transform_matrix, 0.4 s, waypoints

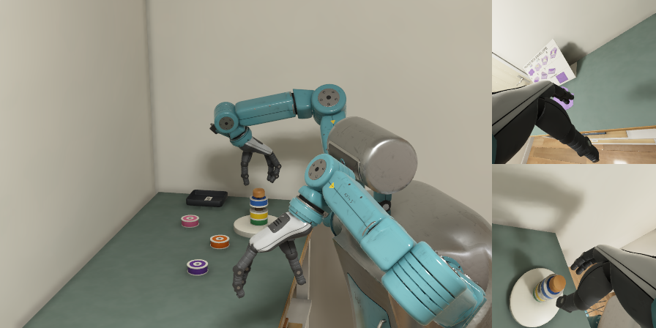R 250 -572 158, 0 1 -100, -99 -15 0, 60, tips 15 10 125, 21 84 126, 4 85 125. L 454 149 205, 0 0 -100, -100 0 0, 96, tips 15 12 123, 21 -106 124, 4 -106 125. Base. Camera 808 1217 773, -27 -92 -29, -96 28 -1
right matrix: 0.145 -0.989 0.002 0.250 -0.989 -0.145 0.005 -0.572 -0.005 -0.003 -1.000 0.158; gripper: 0.060; thumb: 0.015 0.010 0.125; index: 0.021 0.084 0.126; middle: 0.004 0.085 0.125
left matrix: 0.000 -1.000 0.000 0.454 -1.000 0.000 0.000 0.149 0.000 0.000 -1.000 0.205; gripper: 0.096; thumb: 0.015 0.012 0.123; index: 0.021 -0.106 0.124; middle: 0.004 -0.106 0.125
base: 0.000 0.000 0.000

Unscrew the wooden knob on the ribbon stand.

right matrix: -0.463 -0.886 0.003 0.248 -0.886 0.463 -0.006 -0.582 0.004 -0.005 -1.000 0.158; gripper: 0.061; index: 0.021 0.085 0.126
left matrix: 0.000 -1.000 0.000 0.453 -1.000 0.000 0.000 0.150 0.000 0.000 -1.000 0.205
